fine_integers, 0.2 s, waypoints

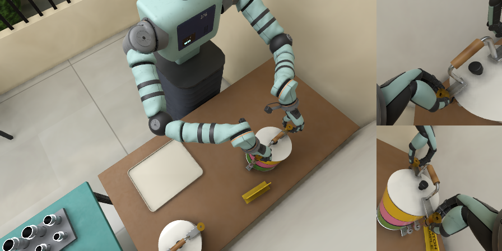R 606 -105 204, 0 0 -100, 82 57 0, 19, tips 13 25 104, 18 59 105, 3 56 105. L 597 79 204, 0 1 -100, -98 -19 -1, 18, tips 14 -25 104, 18 -55 105, 3 -56 105. Base. Camera 661 -436 1020, -37 22 -90, 61 79 -6
60554,-10458,20362,14564,27801,-56,1950,1294,2526,10419,1783,5864,10459,334,5606,10535,59678,7852,20438,-24117,19983,52,1774,1381,-2480,10389,1815,-5451,10532,306,-5576,10483,0,0,0

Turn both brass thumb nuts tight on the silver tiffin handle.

60676,-10299,20362,20368,23852,50,441,1482,4476,9717,1682,4917,10237,334,4906,10235,59599,7956,20445,-17500,26048,113,359,1489,-4412,9673,1704,-3803,9952,348,-4816,10214,21,-7,5
